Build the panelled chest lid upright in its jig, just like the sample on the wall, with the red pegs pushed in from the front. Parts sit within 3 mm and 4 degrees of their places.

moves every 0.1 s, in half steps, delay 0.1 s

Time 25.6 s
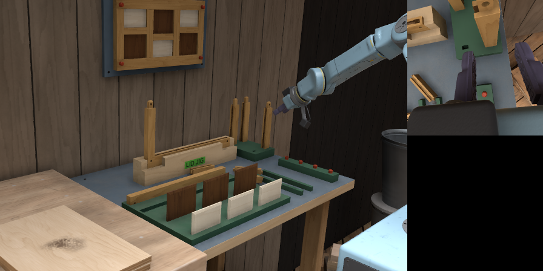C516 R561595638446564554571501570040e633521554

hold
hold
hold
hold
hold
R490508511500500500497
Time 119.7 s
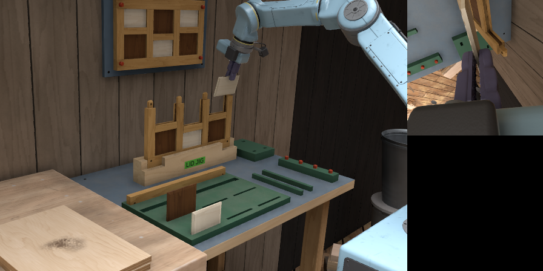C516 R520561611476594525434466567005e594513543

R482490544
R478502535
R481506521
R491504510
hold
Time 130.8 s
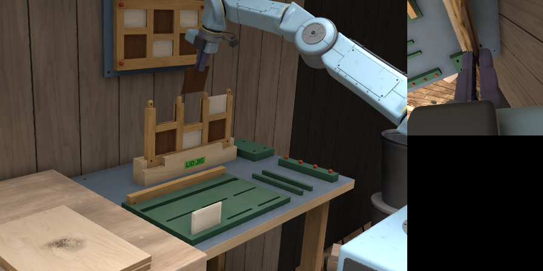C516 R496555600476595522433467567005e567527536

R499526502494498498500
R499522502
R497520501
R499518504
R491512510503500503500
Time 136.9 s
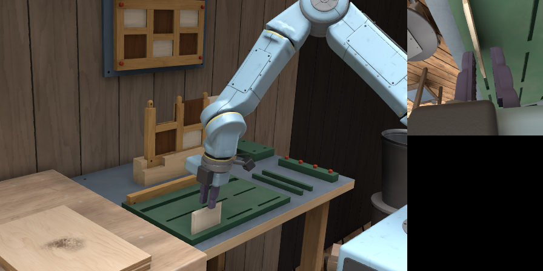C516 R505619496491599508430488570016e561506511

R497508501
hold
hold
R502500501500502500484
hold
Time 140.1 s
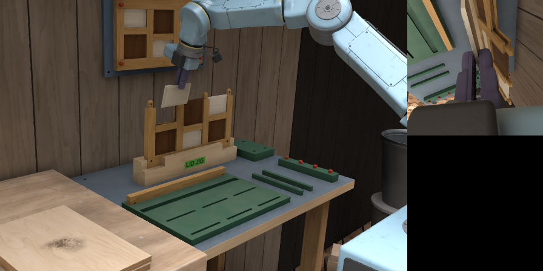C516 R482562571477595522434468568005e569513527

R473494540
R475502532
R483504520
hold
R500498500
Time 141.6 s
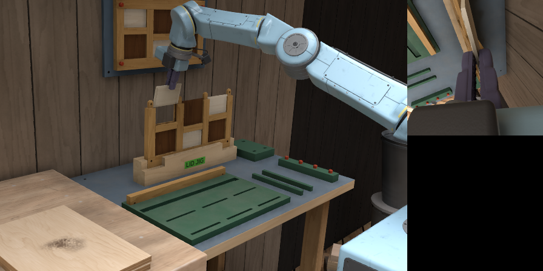C516 R476567582478595521433469568005e555533528

R484504516508500509500
R480502517510500509500
R484498518510500509500
R484498516510500507500
R487498515508500507500
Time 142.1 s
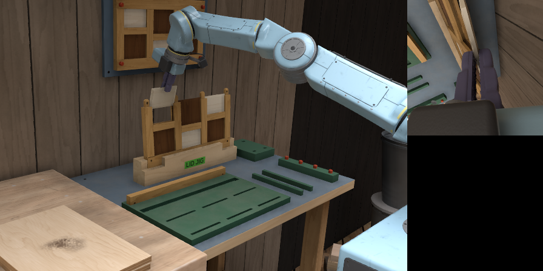C516 R472568586472592526435462566005e554535528

R484500516508500509500
R484504516508500509500
R491520510503500503500
R496538505499500497500
R499550504497502495500
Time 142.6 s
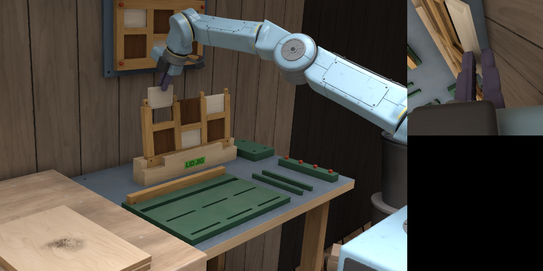C516 R470569588468590530437456564007e554536529

R500548500496502494500
R501540498495500496500
R501530498497500497500
R502516501
hold
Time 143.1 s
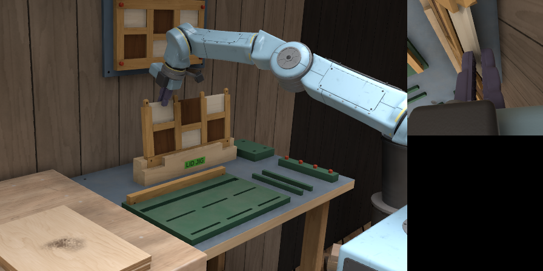C516 R471580587473593526435462566007e553541530

hold
R497502503500500500510
R497502503500500500508
hold
hold
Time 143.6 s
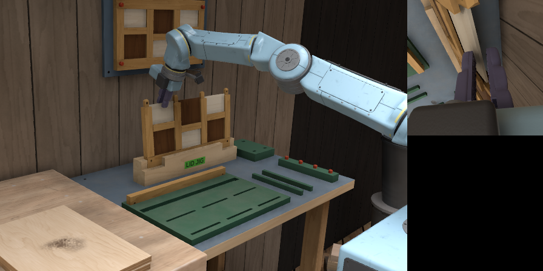C516 R471581587473593525435463566015e552542530

hold
hold
R509484492
R519470481500500500503e544434514
R529474467498500499503e556426516
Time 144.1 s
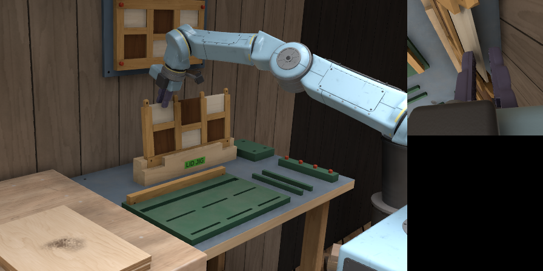C516 R471580587473593526435463566015e554539530

R532496458497500497500
R534516454497500495500
R529544450494500494500
R523574449490500493505
R520588450490500491500
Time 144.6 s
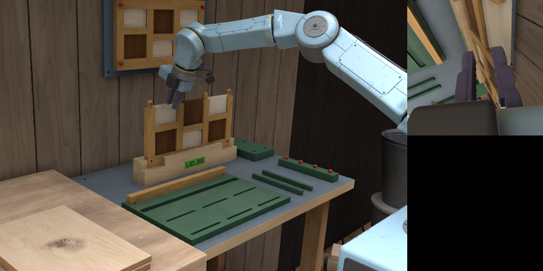C516 R479581575476594523434467567018e566523533

R523586449490500491506
R521582448490500491500
R520586450490500491503e496520511
R520586450490500491500e494524511
R521580454492500491500e491524508
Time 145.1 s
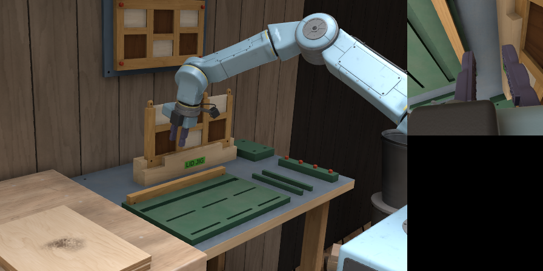C516 R485605561485598515431479570029e567525535

R517562461494500494500
R510542474496500494500
R506520487
hold
hold
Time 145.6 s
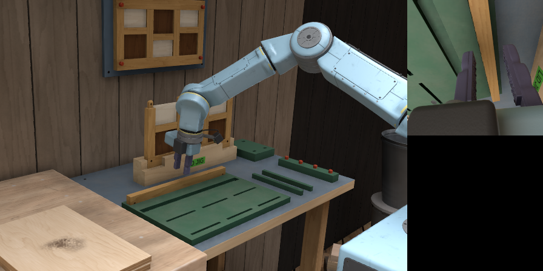C516 R489620553491599510431486571029e565529536

hold
R494526504500500500497
R491550508499500502495
R492542506
R496516505500500500500
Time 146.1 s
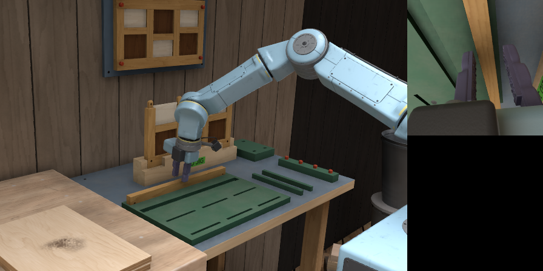C516 R488626554490599509431486571029e563533536

R497504503
hold
hold
R500500500500500500476
hold
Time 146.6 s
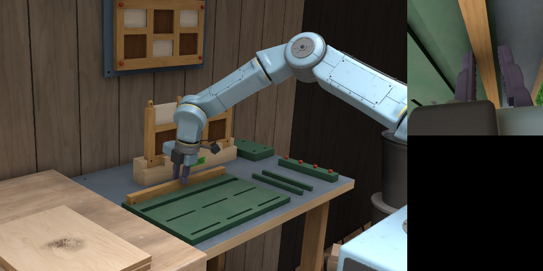C516 R487627554490599509431486571022e562536537

hold
hold
hold
hold
R500476500
R503452505
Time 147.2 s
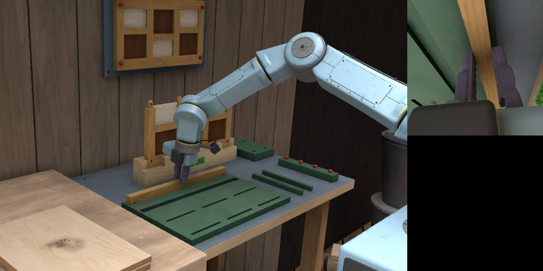C516 R487627554490599509431486571017e562535537

R508428528503500503500
R514416549505500504500
R519412559505500504500
R518412561504500506500
R519412565504500506500e537474510
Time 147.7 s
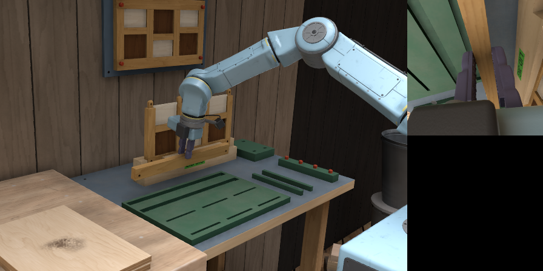C516 R490608563488599512431483570017e569525536

R519412565504500506500e533478508
R520410563504500506500e528478505
R520410563505500504500e522482503
R519412565505500504500
R517414564504500506500
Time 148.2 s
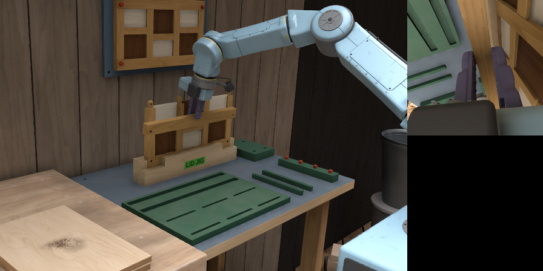C516 R495584580483597516432476569017e577519538

R510422566504500506500
R502434566505502504500
R490464551
R480488536502500501500
R476500528
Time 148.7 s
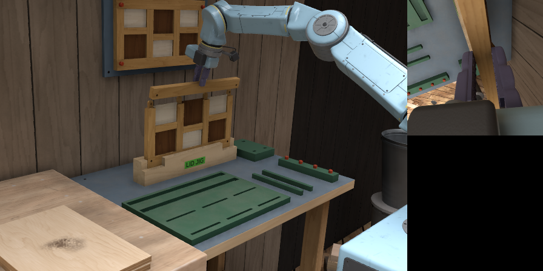C516 R497565597479596520433471568017e573524539

R484504516
R494502504
hold
hold
R501504498
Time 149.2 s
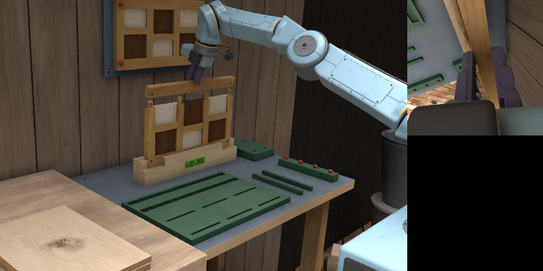C516 R494565601479596520433471568017e563534537

R503510497498500499500
R503510499
R497512501
R497508501
R497506503
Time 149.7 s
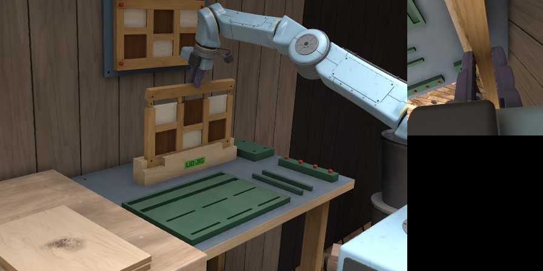C516 R494568601479596519433472568017e565534538

R499506502
R500506500
R500502500
hold
hold
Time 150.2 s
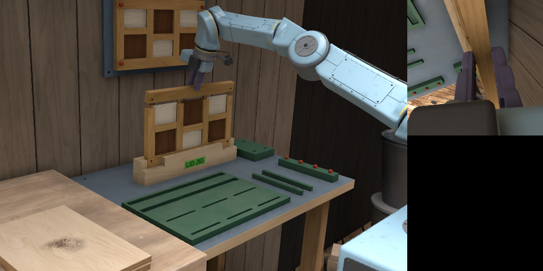C516 R494569601479596519433472568017e564535538

hold
R506500496497500497506
R509500490494500494500
R510500489494500494500
R510502489494500494500
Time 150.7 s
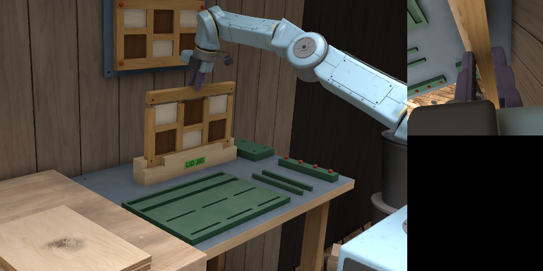C516 R494570600481597517432475569018e563536538

R508506494
R503514499497500497500
R502514501
R497516501
hold
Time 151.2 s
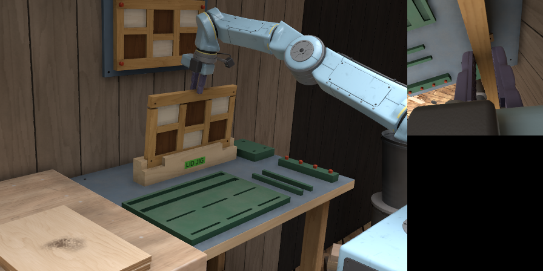C516 R496572599485598513431480570018e563537538

R500502500
hold
hold
R500502500500500500520
hold
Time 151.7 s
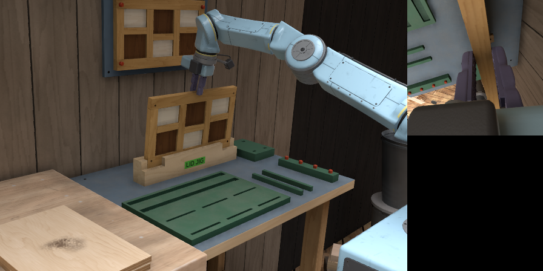C516 R496573599485598514431480570018e563537538

hold
hold
R500500500
hold
hold
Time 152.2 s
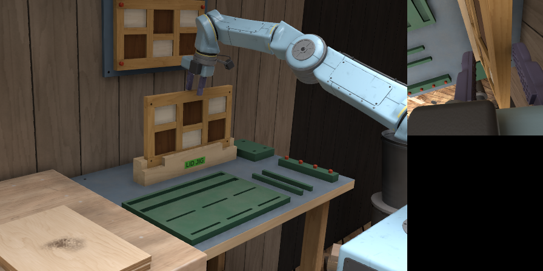C516 R496573599485598514431480570038e563537538

hold
R509482492
R520466483501500498500
R543474484502504494500
R560498490502508488500
